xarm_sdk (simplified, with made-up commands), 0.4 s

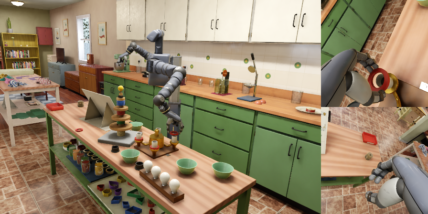R 428 -210 443, 0 0 -100, 98 21 0, 25, tips 15 27 125, 24 66 125, 6 67 125, -10 41 66, -22 39 59. L -138 723 129, 0 0 -100, 99 12 0, 48, tips 15 -15 124, 24 -78 125, 6 -78 125, -10 -42 56, -22 -42 51. Base. Camera -164 2148 663, 8 -96 -26, -100 -9 3
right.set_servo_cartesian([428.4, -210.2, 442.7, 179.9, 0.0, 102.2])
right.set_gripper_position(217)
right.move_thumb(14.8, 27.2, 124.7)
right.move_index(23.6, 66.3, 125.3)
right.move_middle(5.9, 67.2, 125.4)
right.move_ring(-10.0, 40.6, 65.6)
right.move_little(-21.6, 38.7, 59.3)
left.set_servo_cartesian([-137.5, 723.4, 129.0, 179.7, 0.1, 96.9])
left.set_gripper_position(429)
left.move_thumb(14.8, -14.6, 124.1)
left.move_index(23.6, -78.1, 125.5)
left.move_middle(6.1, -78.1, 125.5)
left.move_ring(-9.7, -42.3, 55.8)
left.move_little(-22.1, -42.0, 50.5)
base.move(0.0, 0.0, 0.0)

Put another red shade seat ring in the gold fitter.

right.set_servo_cartesian([428.9, -210.0, 442.5, 179.9, 0.0, 102.2])
right.set_gripper_position(216)
right.move_thumb(14.9, 27.5, 124.8)
right.move_index(23.5, 66.4, 125.3)
right.move_ring(-10.0, 40.5, 65.3)
right.move_little(-21.3, 38.7, 59.4)
left.set_servo_cartesian([-140.2, 721.9, 123.5, 179.9, 0.1, 97.0])
left.set_gripper_position(299)
left.move_thumb(15.8, -31.6, 121.5)
left.move_index(22.6, -68.1, 124.2)
left.move_middle(6.1, -69.1, 123.1)
left.move_ring(-9.8, -42.5, 55.7)
left.move_little(-21.5, -41.1, 51.0)
